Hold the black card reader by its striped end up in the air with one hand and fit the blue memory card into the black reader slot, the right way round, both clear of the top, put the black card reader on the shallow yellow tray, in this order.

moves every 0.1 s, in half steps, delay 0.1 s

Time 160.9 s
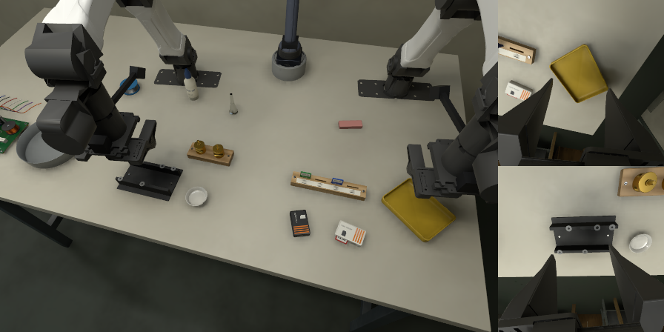C556 R431629355501600503599500485075 L578631333500600501599500485075

hold
R507502493498496498500 L493504495498500498500
R518504482496490497460 L484510486496498497478
R536508465489482495460 L470514474489496493500
R560512450485470494460 L451520464485494492500
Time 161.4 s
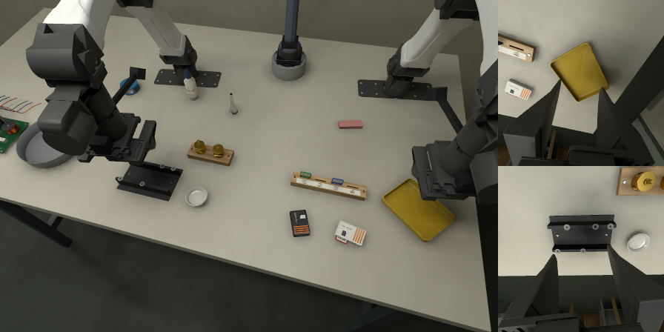C556 R434630353502600500599498490049 L576632331502600499599498487053

R585518438481460490473 L429524453481494490500
R604522432476452489500 L408530446475490491500
R611522437476450487500 L392534444471488494500
R608520445478454489500 L384534447467488496500
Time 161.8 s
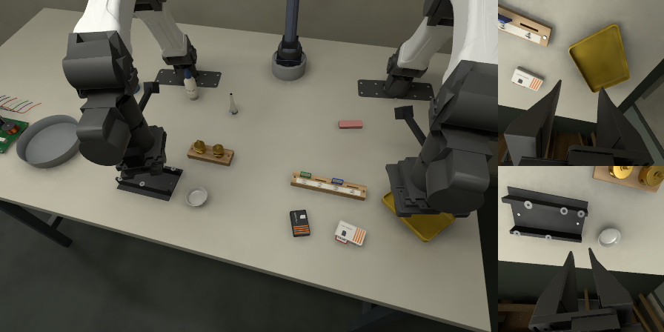C556 R447633344508599491599493512022 L564636324507599487599492491053

R591516458483462490500 L379530452466488499500
R569512473487472492500 L375526458466488501500
R544508484491482495500 L371522467466488504500
L367520473469488508500
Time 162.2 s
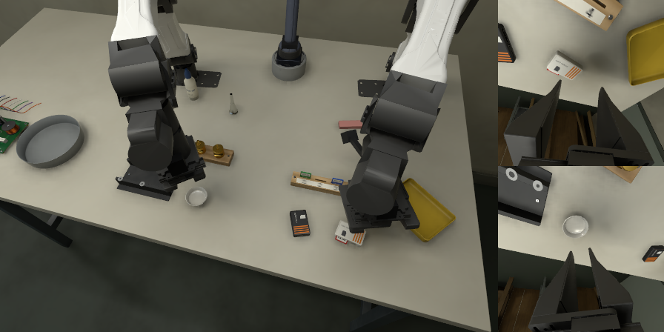C556 R462635337517597482593490534022 L541641315509594466600491501053

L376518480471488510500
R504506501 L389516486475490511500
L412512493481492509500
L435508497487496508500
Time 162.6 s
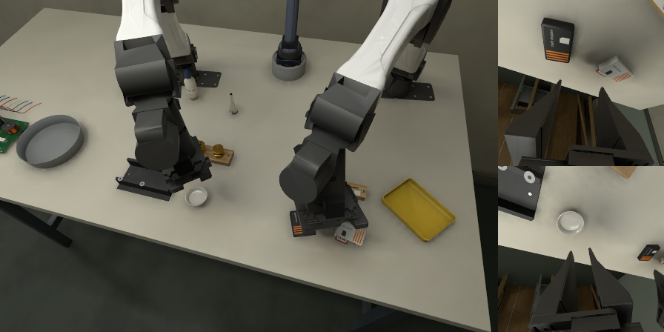C556 R463635337517597482593490535022 L524643313506589454600497508053

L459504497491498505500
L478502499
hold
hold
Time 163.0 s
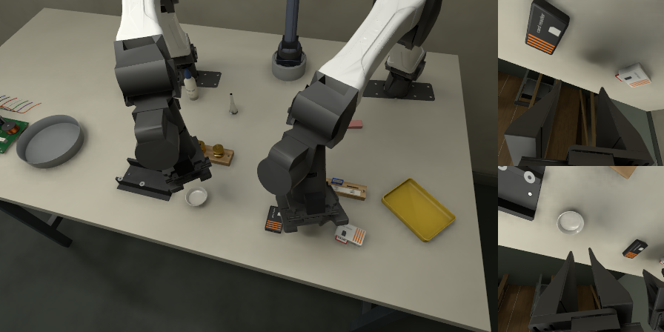C556 R463635337517597482593490535022 L517643313504586450600500509053

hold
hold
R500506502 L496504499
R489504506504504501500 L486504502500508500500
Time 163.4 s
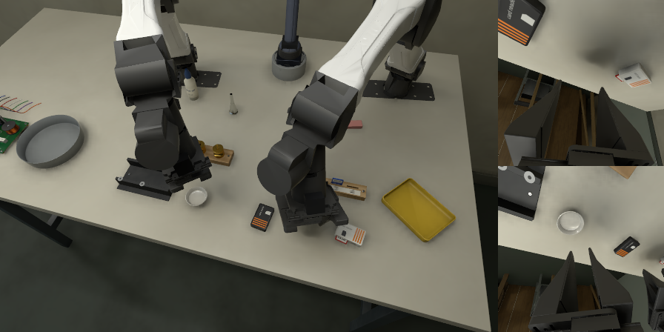C556 R463635337517597482593490535022 L517643313504586450600500509053

R477502511506508503500 L471502508500518500500
R468500516509510505500 L451500515500532502500
R464500517507512505500 L434496521500544502500
R468498516506512503500 L426496524499552504500
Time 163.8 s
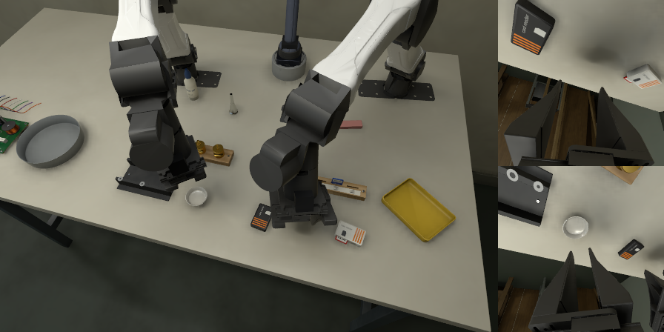C556 R459635338514598485595491530022 L511643315496587450600501494053

R472496516506510503500 L425496524499554504500
R481494511 L436498519498546502500
L451498513498534502500
L469500508
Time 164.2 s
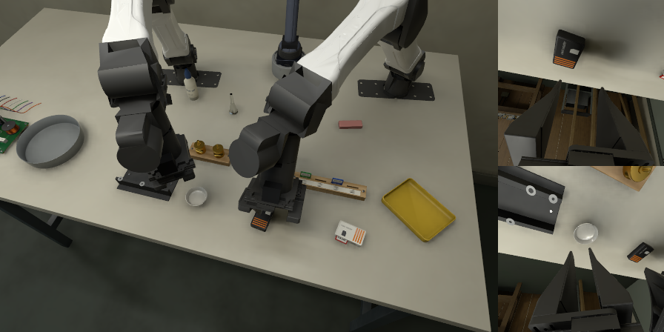C556 R455635340512598487596491527022 L500642318481586452594502467053

L484502504500510500500
L492502501
hold
L494504501
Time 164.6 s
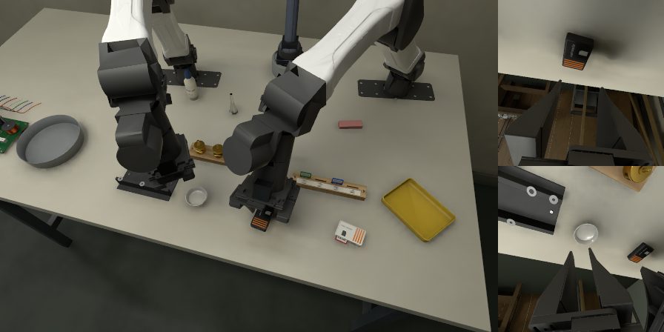C556 R455635340512598487596491527022 L498642318479586453593503463053

L490514503500504500500
L484526504502508498500
L480540503500512498500
L476550501500514498500
L480548501
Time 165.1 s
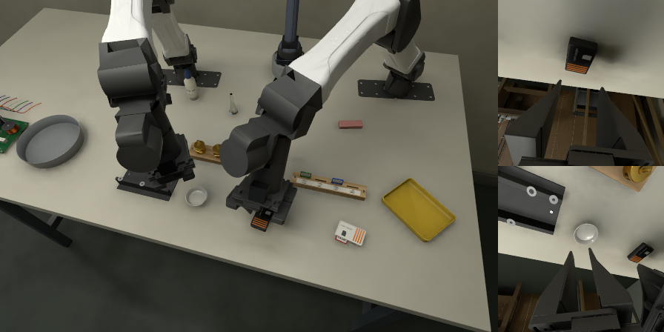C556 R455635340512598487596491527022 L496646319478586454591502459053

L488544502500508500500
L494536501
L494530503
hold
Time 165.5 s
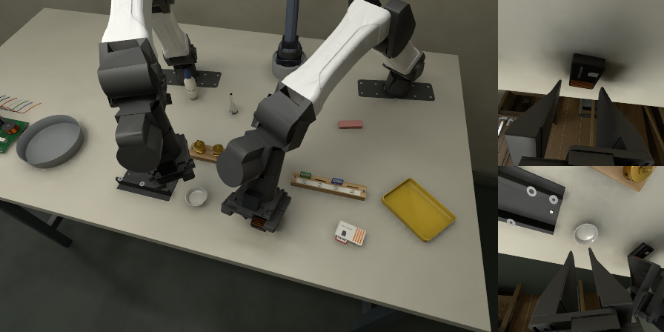C556 R455635340512598487596491527022 L494652318476585454590502456053

hold
hold
L501510504500500498460
L501512504500502498460
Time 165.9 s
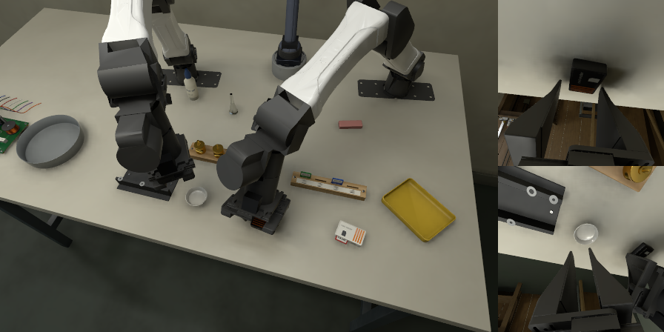C556 R455635340512598487596491527022 L494653318476585454590502456052

L501510504502502498460
L501510504502500498490
L499506504502500500490
L498490502500500500490
L495470505
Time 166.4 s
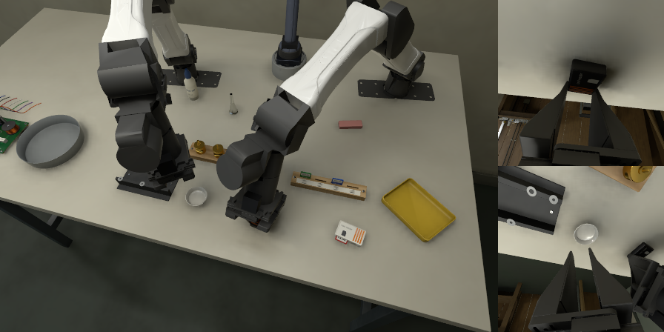C556 R455635340512598487596491527022 L494653319476585454590502456034

L500448502500498502500
L502428500501496504500
L506426501508490511500
L512432498517482518500
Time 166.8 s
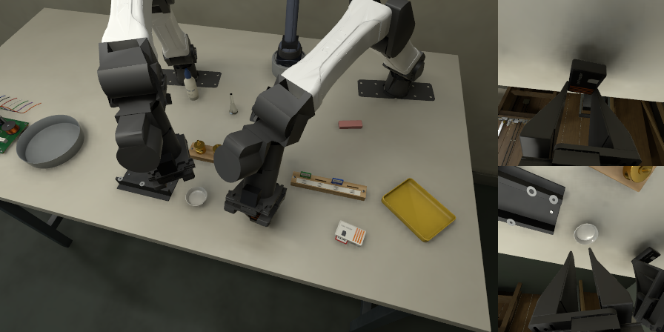C556 R455635340512598487596491527022 L494645319476586455591504458034

L521454493532470526500
L529470488543460533500
L532480486552452540500
R500494500 L534486485558448541500
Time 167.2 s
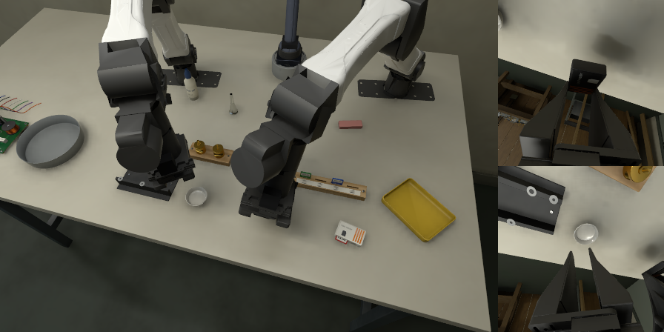C556 R455635340512598487596491527022 L499638318468589469594528481034

R515496492496496499500 L536488485562446542500
R534500481491488495500 L536484481564444542500
R559502474487478494500 L537476475564444542500
R581508469485470490500 L538468471564444540500
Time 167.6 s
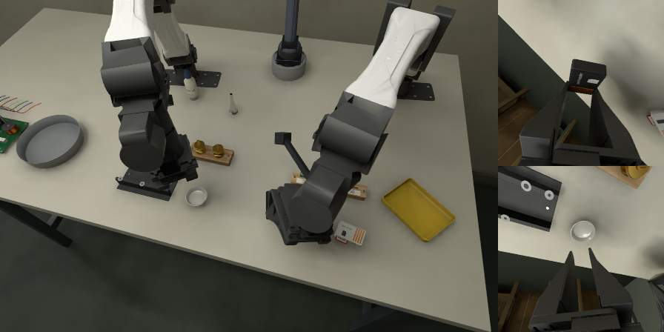C556 R460635338515598484594491532022 L505636315452587489583549525034

R605512470482462488500 L542466468566444540500
R625514471478456487500 L546466468568444539500
R640512475476452487500 L554464463568446539500
R647510483476450485500 L559462458566448540500
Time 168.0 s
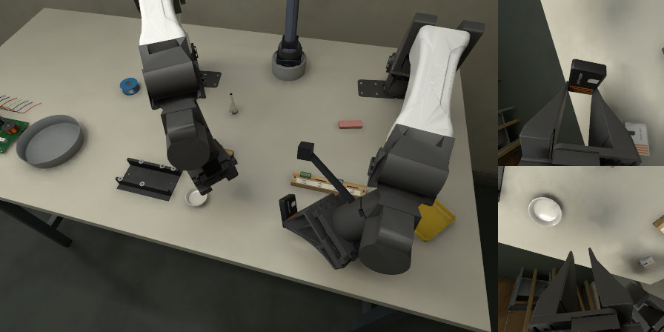C556 R480636333527594478583489555022 L513630309434575502556548568034

R648510492478450485500 L561464456564452538500
R647508499478450485500 L557468458557458535500
R646504505478450485500 L548476467546468528500
R645500511478450483500 L537486477533478520500
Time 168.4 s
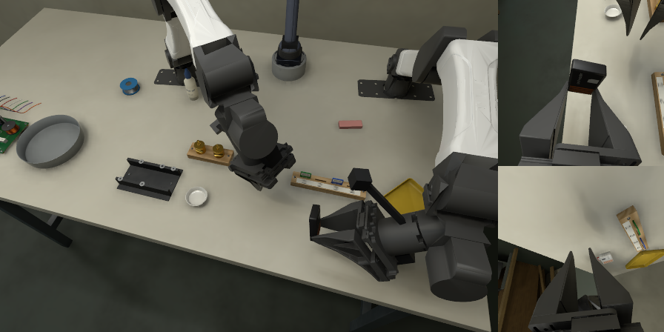C556 R501638333540588476565491575022 L521624303420560505529532590034

R642498520480452483500 L524494487520488512500
R637500528480454483500 L511498494511494507500
R623500532482458484500
R607498532484464486500
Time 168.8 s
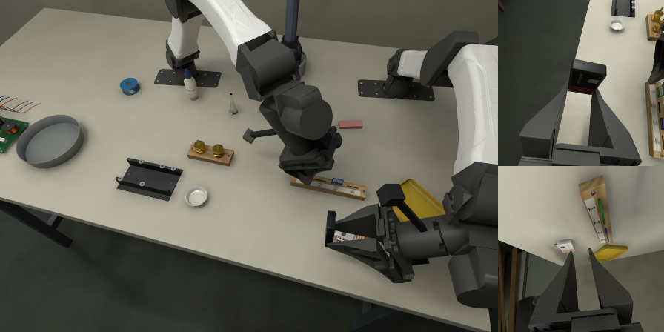C556 R528637337557580479538497592022 L525623301416554505521524595034

R580500528489472489500
R559500522493480493500
R536500513496488497500
hold
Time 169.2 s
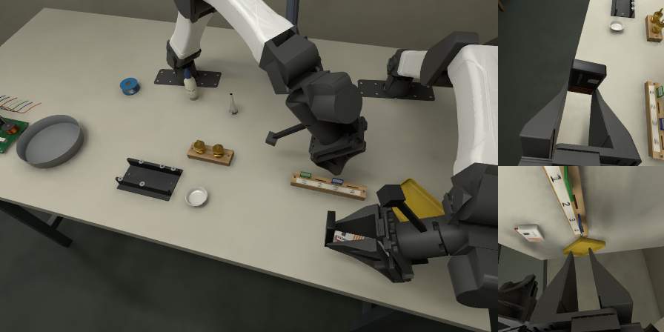C556 R538637341563576483526500596022 L525623301416554505521524595034

hold
hold
R501512496502502500500
R497524492506504499500
R497536494508506499500
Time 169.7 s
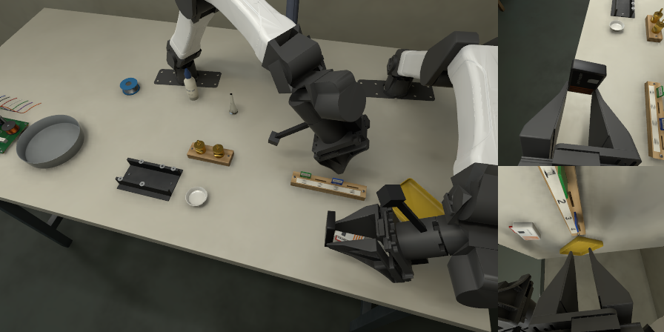C556 R538638341563576483526499597022 L525623301416554505521524595034

R497542494510506499500
R497542494
R497540496506504499500
R498534500
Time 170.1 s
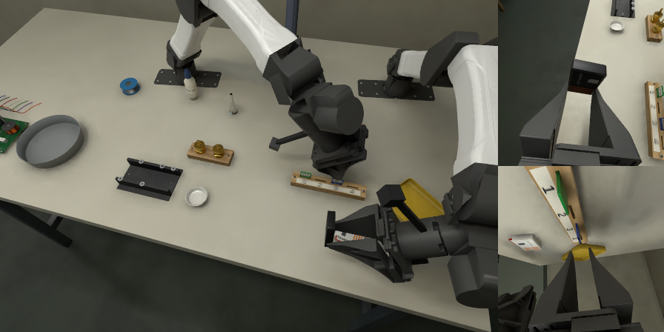C556 R538643341563576485528496596022 L525623301416554505521524595034

R500526502
hold
R498510498
hold
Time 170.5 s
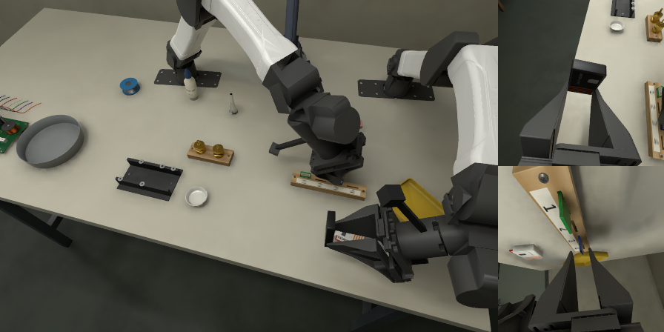C556 R538647340563576485529495595022 L525623301416554505521524595034

hold
R498508500502500502478
hold
hold
hold
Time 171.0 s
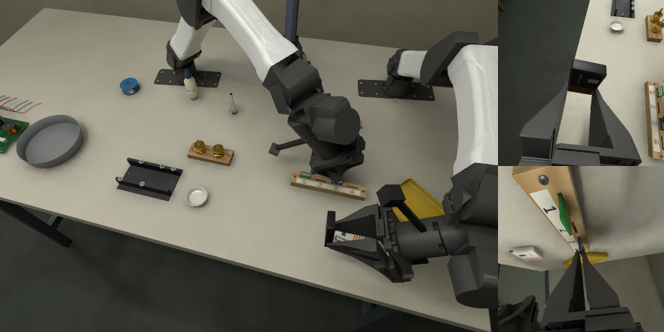C556 R538647341563576485529494595001 L525623301416554505521524595034

R500498498500500500500
R499484496498500498500
R499470496
R499454496
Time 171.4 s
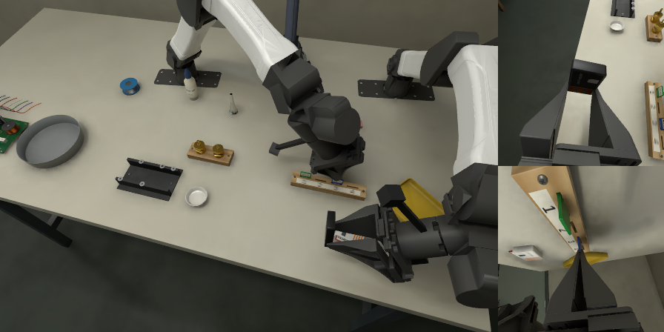C556 R538646341563576485529494595001 L525623301416554505521524595034

R498438500496498501500
R495424507493498505500
R481424513490496513500
R469436522485494526500
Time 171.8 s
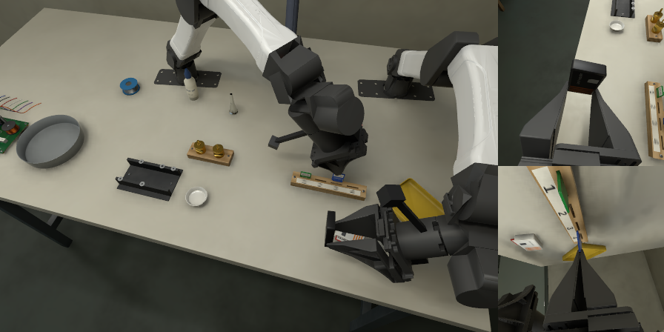C556 R538638341561577485529496596001 L525623301416554505521524595034

R454456534481488543500
R441474542477484557500
R429482544474478566500
R420480539473474570500
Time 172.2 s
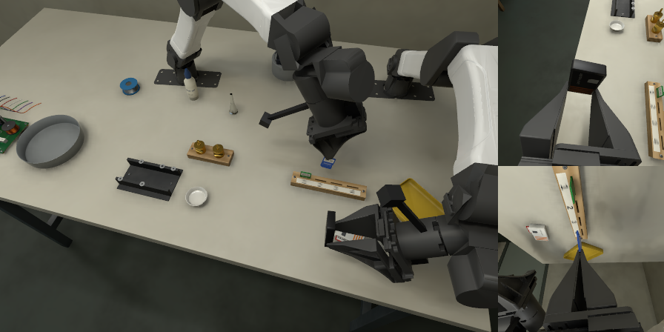C556 R530632347541589479520513597001 L525623301416554505521524595034

R420474535471472570500
R424472532473470572500
R428472532473466572500 L493502505502502502500
R433474527475464572500 L478500513502506502500
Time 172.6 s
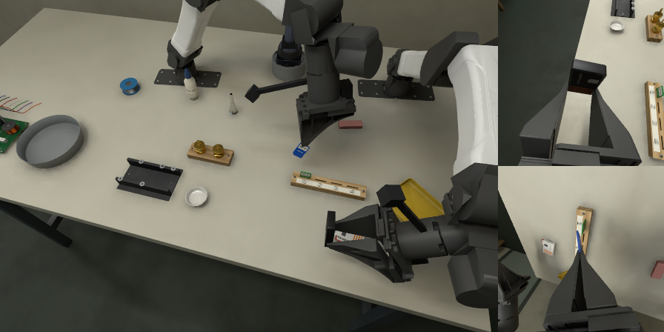C556 R516628352506594467494533594001 L525623301416554505521524595034

R435474525477462574500 L459498528500510502500
R442474522477462574500 L437496543498516502500
R452474518477460574500 L417494559498522502500
R462474517477458572500 L405490571498526502500
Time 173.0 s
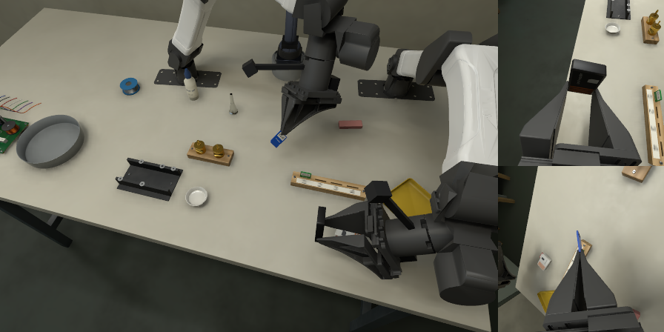C556 R506625356476584452459535584001 L518623305416554510527524593034

R470474514477460570500 L400486580496528503500
R473474512478462565500 L398482586497530504500
R474476505481468557500 L399482594497530504500
R471480494486476544500 L404482599497530504500
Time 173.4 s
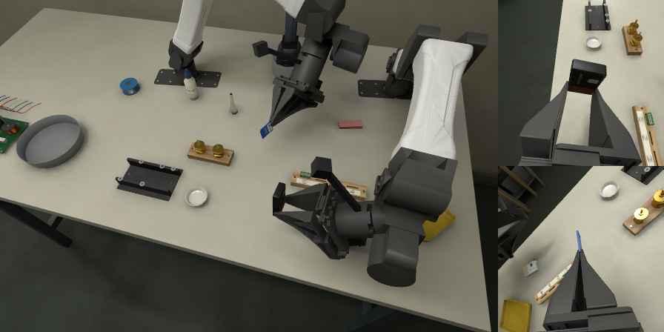C556 R501621358460566436431524568001 L503623317418553522540524589034

R472484486490486530500 L412486600498528502500
R478486485494492517500 L426490593498526502500
R482490486 L440492579500522502500
L457492558500516502500
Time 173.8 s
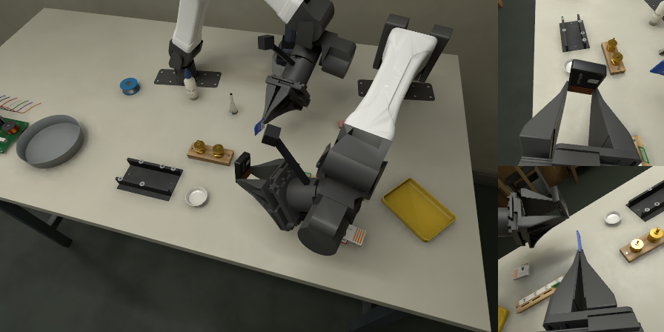C556 R497619356455552428420513559001 L486622334423553536555525580034

L471492540500512502500
hold
hold
hold
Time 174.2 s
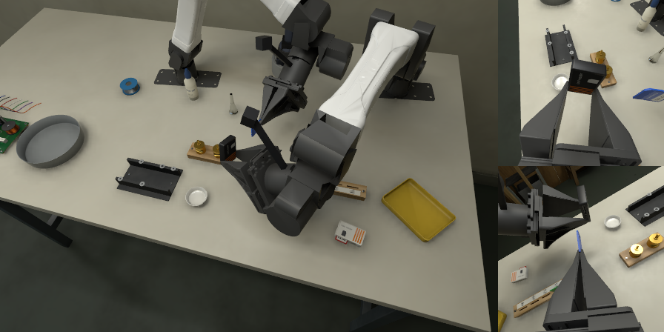C556 R496619356455552428420512559001 L482621341425553541559526576034

L498500502
R491496495
R481496490498502502500
R470496486497502506500
R461498483497504508500
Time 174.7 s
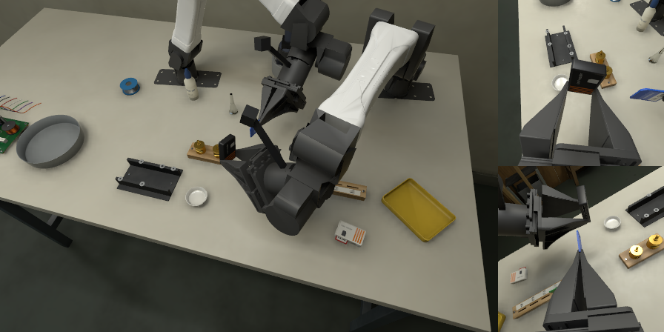C556 R494619355454551428420512559001 L481621341425553541560526576034

R461496481497504506500
R467494480
R478492485498502502500
hold
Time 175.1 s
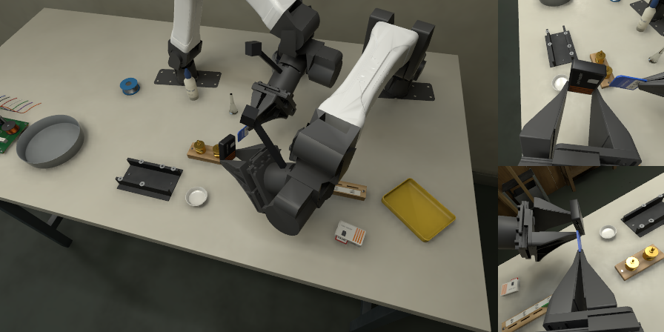C556 R489619352451549428421510561001 L481621341425553541560526576034

hold
hold
R497494494
R497494492
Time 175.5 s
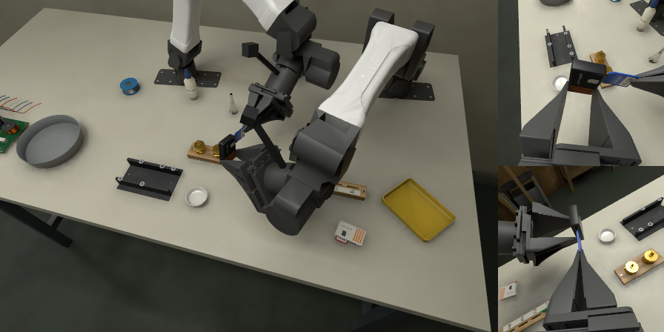C556 R488618351450549428421509561001 L481621341425553541560526576034

R493492491 L501504506
R492492489 L501506508502502500500
R490492489496502501500 L503506510502502498500
R489490489 L504502512502504498500
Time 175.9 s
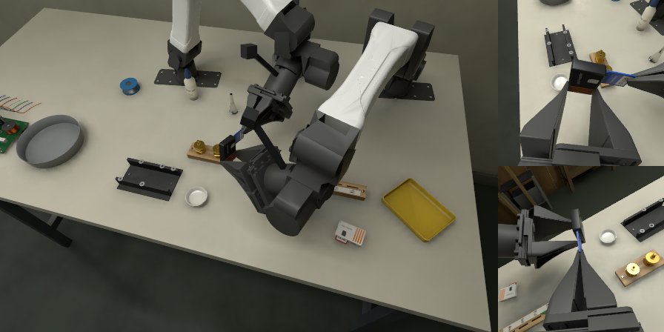C556 R487618350450549429421509561001 L481621341425553541560526576034

R487490490
hold
L501504508
hold
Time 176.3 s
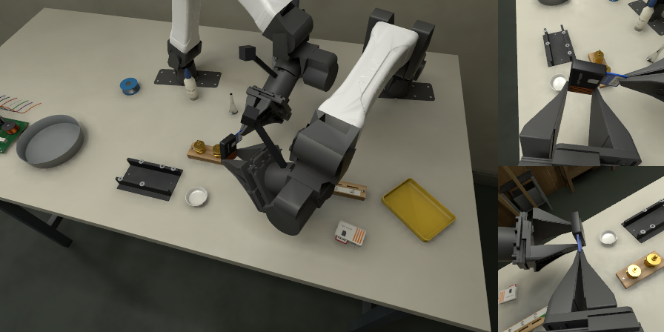C556 R486618349450549429421509561001 L482621342426553542560525576034

hold
R491488491496504501500 L501506510502502498500
R488486487496506499500 L502508514504504497500
R481482480494508499500 L503512520
R475478477490508501500 L505514524505506495500
R470474474 L506518527507508493500
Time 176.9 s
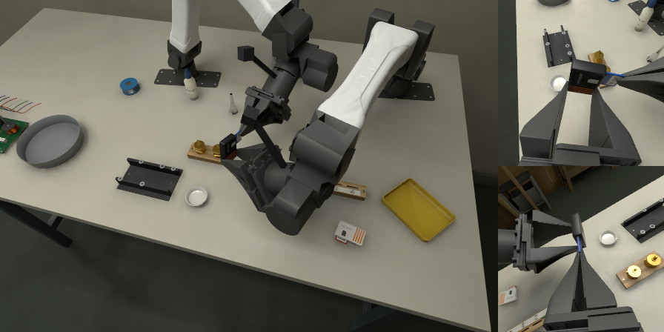C556 R485618348449550430422509562001 L481621342426552542560525576034

R468472472488508502500 L506520529507508491500
R464468471486510502500 L506520533507510491500
R460464469484512502500 L507522539509510489500
R460462475484512504500 L510522543511512489500
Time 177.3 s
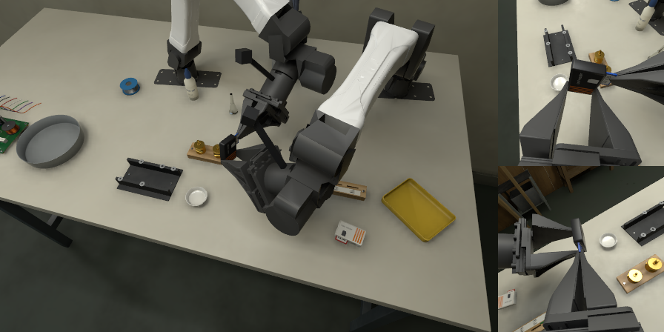C556 R484618346449549430423509563001 L481622342426553542560525576034

R461460479484512504500 L510524547
hold
R465462480 L510524545
R476470487488508502500 L508518533507510493500
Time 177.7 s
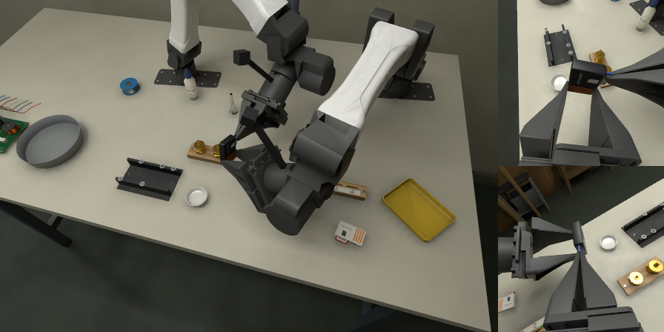C556 R484618345449549430423509563001 L481621342426553542560525576034

R489480493492504499500 L507510519503506496500
R504492497497500496500 L503500506500502500500
R514500502501496494500 L501492494499500504500
R516502502501494494500 L501492492499500504500
hold
R508500497499498496500 L498494502498502502500
R503496496497500496500 L499498508500502500500
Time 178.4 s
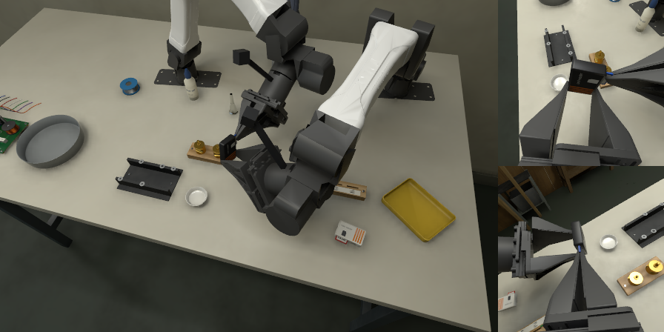C556 R485618346450550429422509562001 L482621341425552541559525576034

R503496496 L503500504500502500500
R504496497497500496500
hold
hold
R504496497497500496513
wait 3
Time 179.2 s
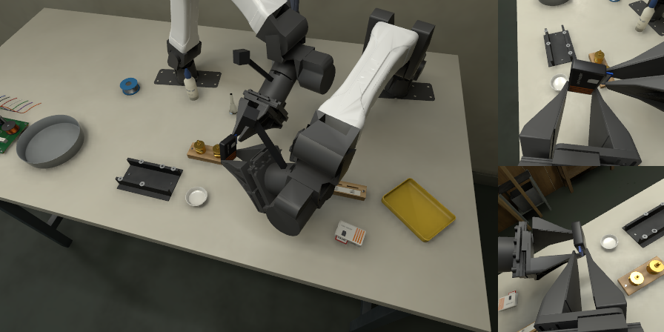C556 R485618345450550429422509562014 L482621341426552541560525576034

R504496499
R511494507498500498500
R516492516 L502500502498502500500
R523488535498498500500 L509504495490502501500
R519486554498498500500 L516508486480504505500
